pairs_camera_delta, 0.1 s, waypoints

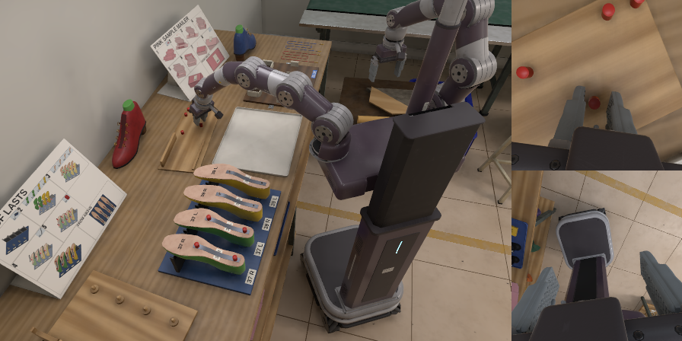R 491 -363 1410, 5 66 75, 97 -21 13, 94. L -244 -220 1619, -22 43 88, 72 -54 44, 27. Base. Camera 1946, -4 -66 -75

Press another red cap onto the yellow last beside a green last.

R: position x=+0 y=+0 z=+0 rotation rx=+0.0 ry=+0.0 rz=+0.0 | L: position x=+0 y=+10 z=+11 rotation rx=+0.0 ry=-0.4 rz=-0.4
